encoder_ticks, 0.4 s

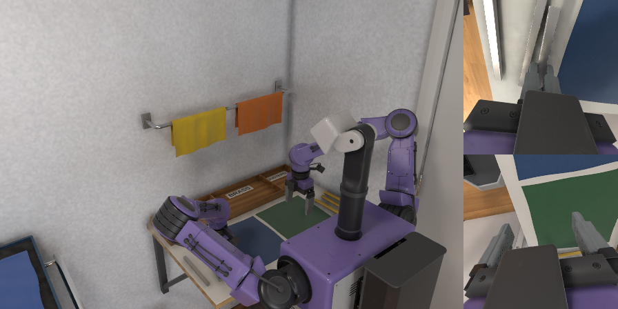R joints 160 31 28 120 -21 -73 -27, 420 -191 162, 0 0 -100, 100 0 0, 94. L joints 129 29 41 110 -44 -66 73, 466 142 42, 0 0 -100, -4 -100 0, 12. Torso joints 679. Base. Camera -457 699 1001, 74 -50 -45, -57 -82 -3
3873,2397,2361,3409,1813,1213,1742,94,3520,2376,2511,3295,1550,1296,2877,12,679,0,0,2048

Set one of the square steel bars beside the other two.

3875,2399,2360,3410,1812,1212,1741,94,3490,2433,2501,3230,1546,1256,2771,0,679,0,0,2048
